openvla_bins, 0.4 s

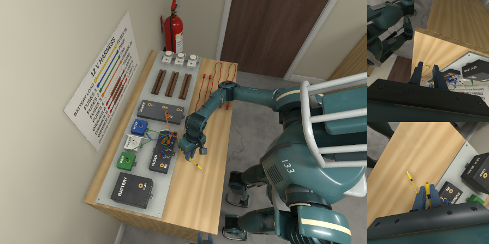R 27 153 939, -11 73 67, -80 34 -50, 12. L 78 418 767, 7 -11 99, -99 -12 6, 26. Base. Camera 1019, 1 -53 -85

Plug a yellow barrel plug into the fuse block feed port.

88 127 118 191 69 114 1 128 128 128 128 128 128 59 128 128 128
